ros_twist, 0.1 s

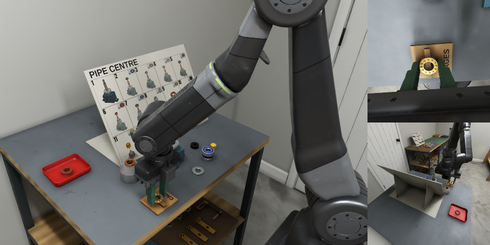R 432 150 27, 1 0 -100, 1 -100 0, 32. Base. Camera 12 556 598, 56 -65 -51, -74 -67 5

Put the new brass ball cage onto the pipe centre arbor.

twist: {linear: {x: 0.004, y: -0.004, z: 0.102}, angular: {x: 0.00, y: 0.00, z: 0.00}}
gripper: {position: 0.022}
cmd_vel: {linear: {x: 0.000, y: 0.000}, angular: {z: 0.00}}
